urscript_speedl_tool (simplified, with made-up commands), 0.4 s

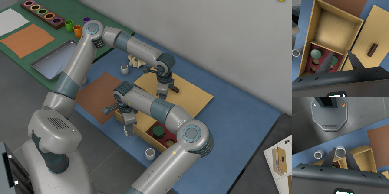R -86 1050 683, 0 100 1, -33 0 94, 41. L 74 1044 834, 0 100 -1, 19 1 98, 61. Base. Camera 1153, -1 77 64, 100 1 0

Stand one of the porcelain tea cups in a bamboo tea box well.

right: speedl(in_tool([-0.184, -0.091, -0.052, 0.00, 0.00, 0.00]), a=5)
right: rq_move(189)
left: speedl(in_tool([0.159, 0.165, -0.005, 0.00, 0.00, 0.00]), a=5)
left: rq_move(133)
set_base([0.000, 0.000, 0.000])
